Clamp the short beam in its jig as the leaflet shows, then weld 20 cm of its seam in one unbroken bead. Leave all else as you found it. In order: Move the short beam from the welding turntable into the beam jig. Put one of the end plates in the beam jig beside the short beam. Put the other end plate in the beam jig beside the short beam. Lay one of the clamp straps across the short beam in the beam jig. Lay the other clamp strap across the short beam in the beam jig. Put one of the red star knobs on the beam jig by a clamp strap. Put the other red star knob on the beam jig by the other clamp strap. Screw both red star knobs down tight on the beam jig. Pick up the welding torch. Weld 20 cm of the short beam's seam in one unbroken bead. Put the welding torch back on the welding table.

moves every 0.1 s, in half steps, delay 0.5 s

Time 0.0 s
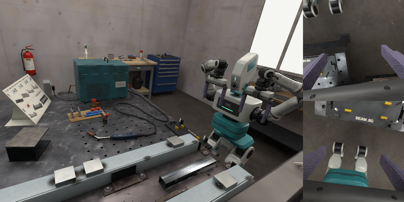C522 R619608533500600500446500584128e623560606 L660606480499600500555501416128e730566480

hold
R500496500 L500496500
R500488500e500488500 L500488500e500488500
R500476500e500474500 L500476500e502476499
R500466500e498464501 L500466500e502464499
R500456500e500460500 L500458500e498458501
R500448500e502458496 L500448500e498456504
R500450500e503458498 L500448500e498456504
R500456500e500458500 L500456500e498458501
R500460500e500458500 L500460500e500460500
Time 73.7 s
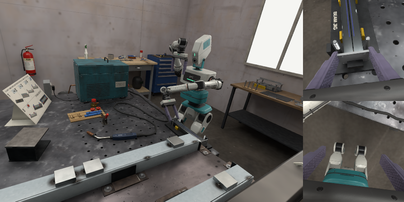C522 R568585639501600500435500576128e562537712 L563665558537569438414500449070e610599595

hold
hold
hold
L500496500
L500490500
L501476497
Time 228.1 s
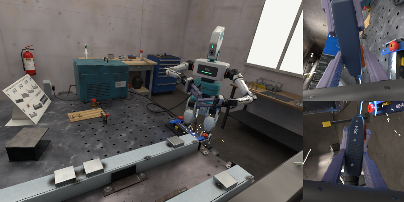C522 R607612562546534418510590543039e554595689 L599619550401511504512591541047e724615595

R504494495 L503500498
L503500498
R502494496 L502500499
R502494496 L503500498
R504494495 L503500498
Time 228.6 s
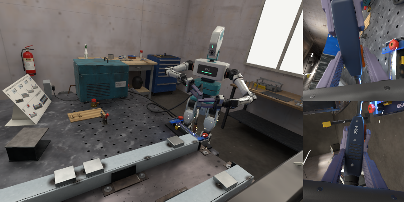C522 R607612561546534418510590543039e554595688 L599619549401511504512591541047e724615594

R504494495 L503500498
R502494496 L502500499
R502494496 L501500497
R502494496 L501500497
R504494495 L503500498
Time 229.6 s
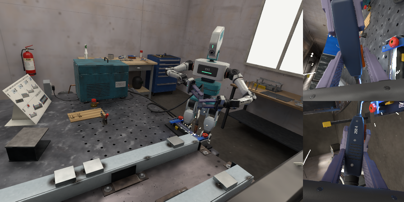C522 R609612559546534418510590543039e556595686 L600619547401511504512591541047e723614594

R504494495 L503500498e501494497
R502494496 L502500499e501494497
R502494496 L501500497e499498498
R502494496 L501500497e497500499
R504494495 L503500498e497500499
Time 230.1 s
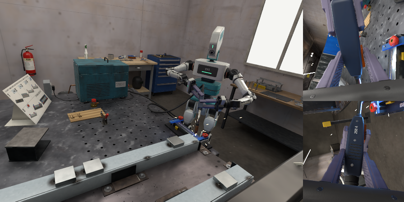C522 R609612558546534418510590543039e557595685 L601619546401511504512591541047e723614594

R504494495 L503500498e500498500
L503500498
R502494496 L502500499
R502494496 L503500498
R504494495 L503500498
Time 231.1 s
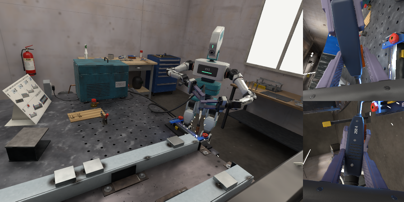C522 R611612556546534418510590543039e558595683 L602619544401511504512591541047e723613594

R504494495 L503500498
R502494496 L502500499
R502494496 L502500499
R502494496 L501500497
R504494495 L502500496
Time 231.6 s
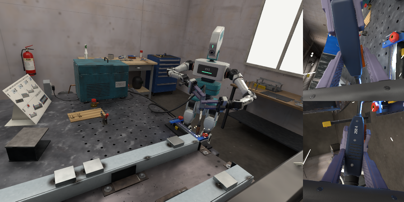C522 R611612555546534418510590543039e559596682 L603619542401511504512591541047e723613594

R504494495
R504494495 L503500498
R502494496 L502500499
R502494496 L502500499
R502494496 L502500499
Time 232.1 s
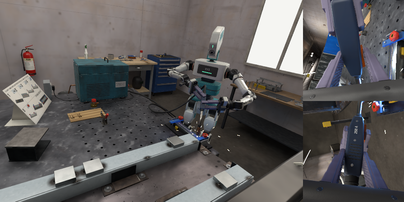C522 R612612554546534418510590543039e561596681 L604619541401511504512591541047e722613593

R504494495 L503500498
hold
hold
hold
hold
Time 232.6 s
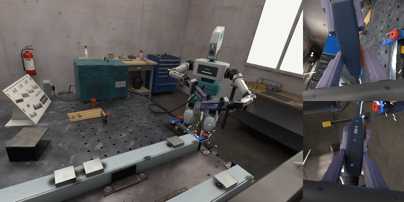C522 R613612552546534418510590543039e561596680 L604619540401511504512591541047e722613593

hold
L499500503498500501520
hold
hold
hold
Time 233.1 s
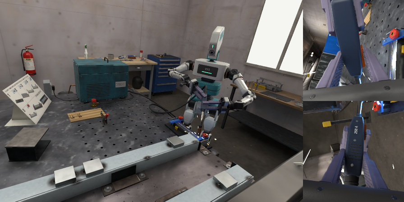C522 R613612552546534418510590543039e562596680 L605619540401511504512591541047e722613593

hold
L502496499500500500500
hold
L500498500
hold
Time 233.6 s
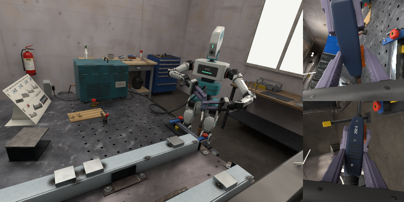C522 R613612552546533418510590542039e562596680 L604619540401511504512591540067e722613593

L500498500
hold
L503498501
L510498501
L523496500
L537494499
L553490499
R500494500 L566486498
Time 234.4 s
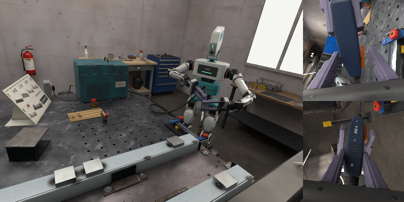C522 R613612552546533418510590542039e562596680 L605619540401511504512591540067e722613593

R500488500 L569486499503498494500
R500482500 L560488499510494485500
R501472502e497480499 L546492499515490475500e553446499
R501462502 L528500497523484463500
R498450501 L516506495524478458500
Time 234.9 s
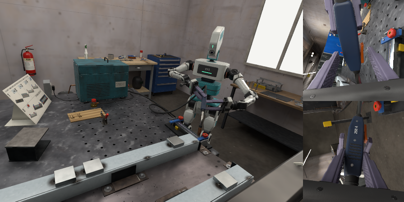C522 R613612552546533418510590542039e562596680 L614618539401511504512591540067e731612595

R498446501 L510510497523476461500
R500452500 L507508496518478468500
R502464499 L505504497513484478500
R500478500 L504502500506490487500
hold
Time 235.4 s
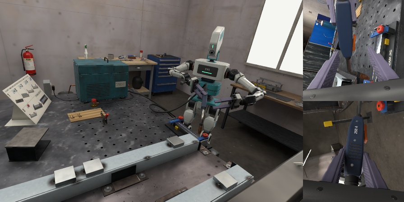C522 R613606552546534418510590543039e561591680 L627616539406533497527580554067e743598594

hold
hold
R490502506501502502500
R476510514506504506500
R452522526514508515500
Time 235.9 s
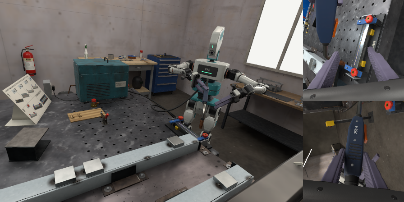C522 R613597552546533418510590542039e561587679 L628618538416554489533566568067e742591593

R434536537520512523500e475454524
R414546544526514529500e475452529
R405552551528514532500e481458523
R401556553526514533500e484462524
R401554553526514533500
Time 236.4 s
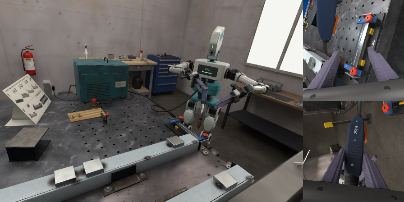C522 R610599553544537418508589544039e560586680 L628618538417554489533566568067e742591593

R401550553526514533500
R401550556525514534500
R401552556525514534500
R402550558525514534500e499480503
R402548558525514534500
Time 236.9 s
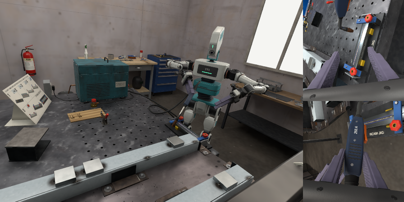C522 R584614567516568428489573567039e554572688 L628618538417554489533566568067e742592593

R404546557525514534500
R413542554523514531500
R427534545518512527500e505496492
R450522534514506520500
R470510520510504513500
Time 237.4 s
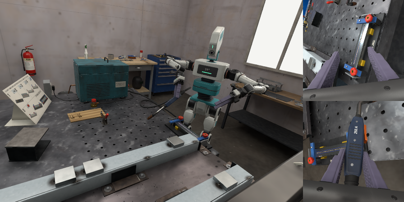C522 R560628581485582445480552583039e553569691 L628618538417554489533566568067e742591593

R487504513
hold
R501494502501498502500
hold
hold
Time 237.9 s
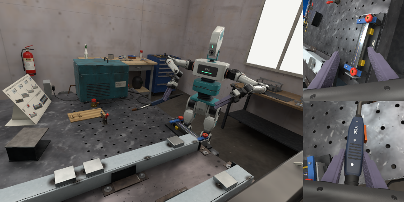C522 R537639594457583465480529593039e553568690 L628618538417554489533566568067e742591593

hold
B502500500
B508500502
B517500504
B527500506
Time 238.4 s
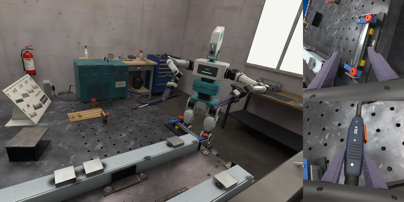C522 R536640595456583466480528594039e553569690 L628618538417554489533566568067e742591593

B536500508
B545500510
B552501511
B557501512
B562501514
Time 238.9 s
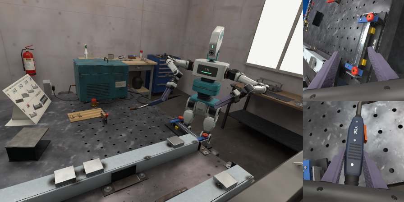C522 R535639590456583466479528594039e549568683 L627618533417554488533566568067e739591588

R501496502501498502500 B565501515
B567501515
R500494500502500503500 B567501515
B566501514
B563501514
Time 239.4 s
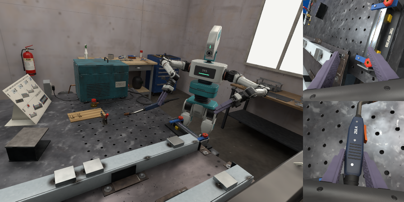C522 R524640561457583464475528593039e534569654 L619618509417554485530566569067e728591567

B558501513
R504494502 L501498502 B553500512
B546500510
B539500509
B530500507
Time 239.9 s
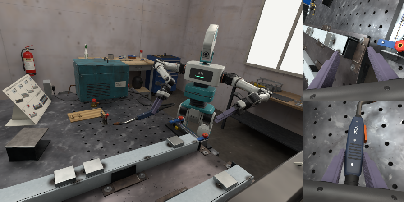C522 R511640523458583462469526591039e517568616 L609618476418554480526566571067e716591540

B521500505
B511500502
hold
hold
hold
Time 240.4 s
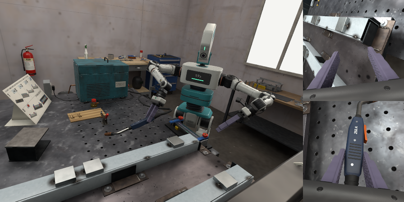C522 R504640495460583460465526590039e507568591 L604618452419554477523565572067e708591523

hold
hold
hold
hold
R493500504502502503500
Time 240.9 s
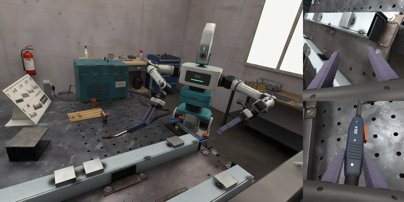C522 R504640491460583460464527590039e506568588 L603618449419554476523566572067e707591521

R480506509504504507500
R462516515506506515500
R445524521510508522500
R432530526512512528500
R424534529513512530500e515518482
R430532527513510530500e516518484
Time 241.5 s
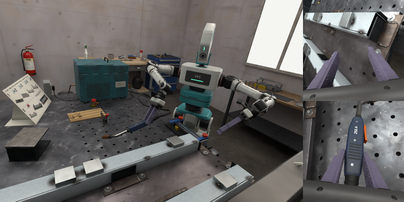C522 R502640492459582461465525590039e506569588 L603618449419554476523566572067e707591521

R441524526511508526500e514518485
R462516518508506518500
R477506511504504511500
R490500506
hold
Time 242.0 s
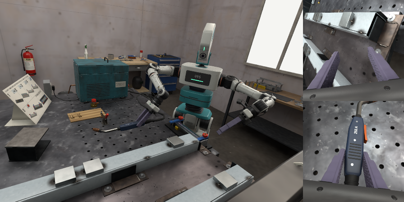C522 R485649498438574473469508595039e509574584 L603618449419554476523566572067e707591521

hold
hold
R502506499
R502518499
R503534501
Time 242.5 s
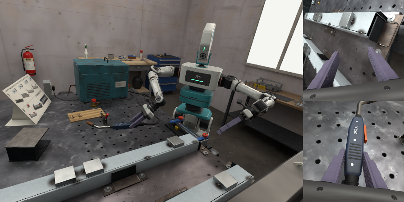C522 R477653502428567479473500596039e510576582 L603618449419554476523566572067e707591521

R500546500
R500552500501500502500
R501550502e507544496
R503542501
R503536501
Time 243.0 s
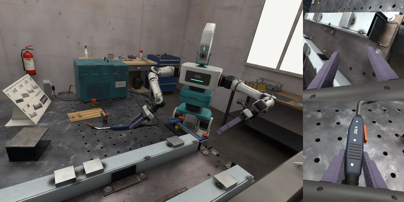C522 R477657501428567479473500596039e511579582 L603618449419554476523566572067e707591521

R502524499
R500518500
R500510500
R502506499
R503502501
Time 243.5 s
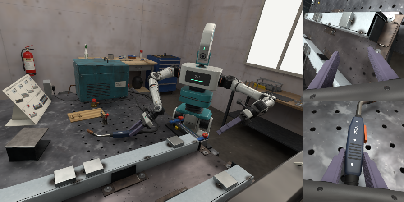C522 R477671502428567480473500596039e513590580 L603618449419554476523566572067e707591521

hold
hold
hold
R500502500499500498531
hold
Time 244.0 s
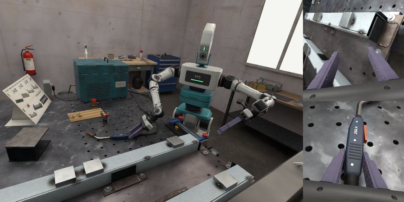C522 R477674501428566480473500596039e514593580 L603618449419554476523566572067e707591521

hold
hold
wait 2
R500498500
R500492500
R501478502
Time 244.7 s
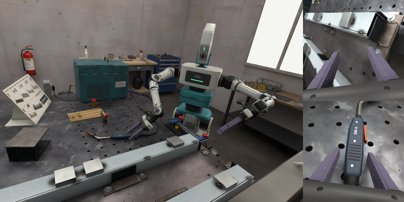C522 R477675501428566479473500596070e514593580 L603618449419554476523566572067e707591521

R503462501
R505444501
R508428502e487452505
R511416503e490444506
R515410505e490440511
R515414505
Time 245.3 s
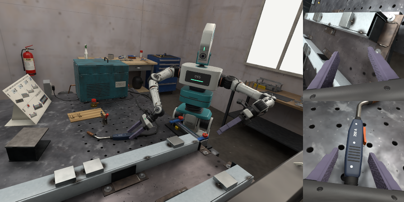C522 R477670502428566479473500596070e512590581 L603618449419554476523566572067e707591521

R512422505
R511440503
R507460500
R503478501
hold
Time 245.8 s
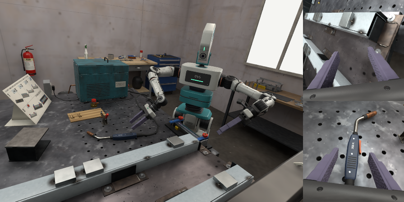C522 R480648502428566479472501596070e509575584 L603618449419554476523566572067e707591521

hold
hold
hold
hold
R501502502
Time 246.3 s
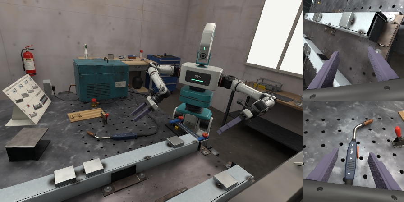C522 R482638503428567479473500596070e508570585 L603618449419554476523566572067e707591521

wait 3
B498500500
B493500500
B486500500
B478500499
B471500499
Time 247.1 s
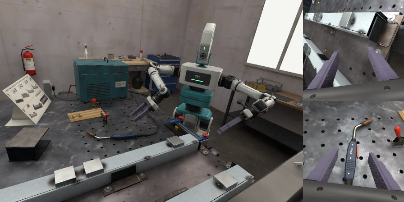C522 R482638503428567479473500596070e508570585 L603618449419554476523566572067e707591521

B464500499
B458500500
B452500499
B447500499
B443500499
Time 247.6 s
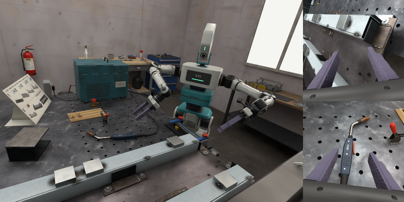C522 R485638510428567480473500596070e511570590 L606618455419554476523566572067e710591525

B439500499
B435500499
B432500499
B431500499
R500500500 B430500499
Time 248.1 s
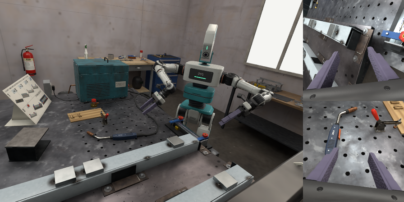C522 R497638533428567480473500596070e521570612 L617618478419554477523566572067e720591547

B429500499
B430500498
B431500498
B433500499
B436500499
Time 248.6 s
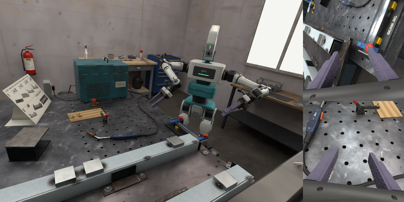C522 R515638570428567480473500596070e542570652 L635618514419554477523566572067e740591585

B440501499
B444501499
B449500499
B454500499
B460500499
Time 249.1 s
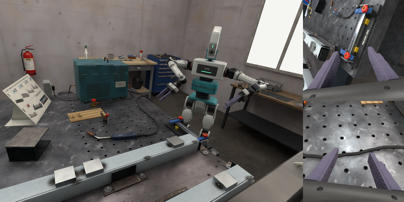C522 R532638604428567480474500597070e559570686 L652618548419554477524566572067e757591618

B466500500
B473500500
B480500500
B488500499
hold
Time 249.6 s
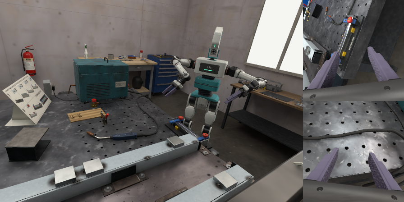C522 R544638629428566481474500597070e572570710 L664618572419554477524566571067e770591642

hold
hold
hold
hold
hold
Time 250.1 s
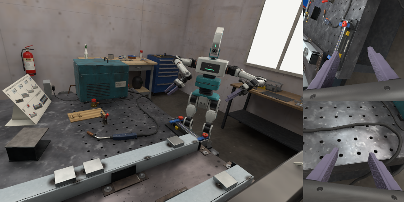C522 R549638637428566481474500597070e576570718 L669618581419554478524566571067e774591650

hold
hold
hold
hold
hold
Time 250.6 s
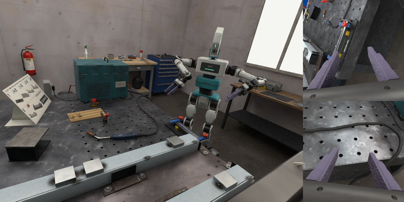C522 R549638637428567481475500597070e576570718 L668618580419554478524566571067e774591650

hold
hold
hold
hold
hold
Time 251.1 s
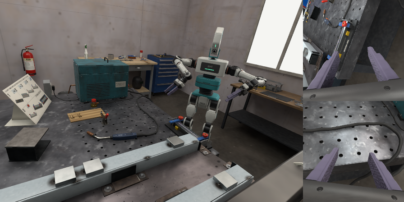C522 R549638637428567481475500597070e576570718 L668618580419554478524566571067e774591650

hold
hold
hold
hold
hold
